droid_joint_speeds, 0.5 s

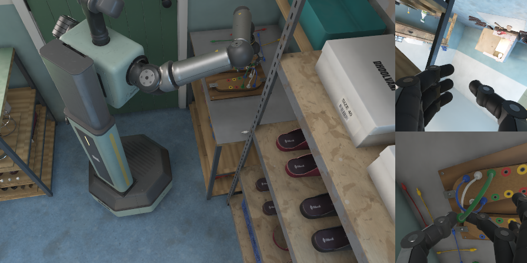R joints 129 51 -131 95 -77 3 5, 589 -441 956, 22 -24 -95, -51 80 -32, 6, tips 0 -13 144, 23 77 145, 0 11 146, -23 78 145. L joints 36 27 -138 66 -68 43 -126, -81 305 564, -99 -9 -6, 11 -95 -30, 22, tips 0 21 145, 23 -19 147, 0 -19 147, -23 -19 147. Torso joints 640. Base. Camera -537 -823 2089, 46 28 -84, 57 -82 4

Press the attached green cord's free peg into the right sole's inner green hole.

[-0.11, -0.12, -0.05, 0.25, 0.08, -0.27, -0.99, 1.00, 0.000, 0.000, 0.000, 0.000, 0.000, 0.000, 0.000, 0.000, 0.000, 0.000, 0.000, 0.000, -0.01, -0.02, -0.01, -0.03, 0.00, 0.02, -0.01, 0.83, 0.000, 0.000, 0.000, 0.000, 0.000, 0.000, 0.000, 0.000, 0.000, 0.000, 0.000, 0.000, 0.004, 0.000, 0.000, 0.000]
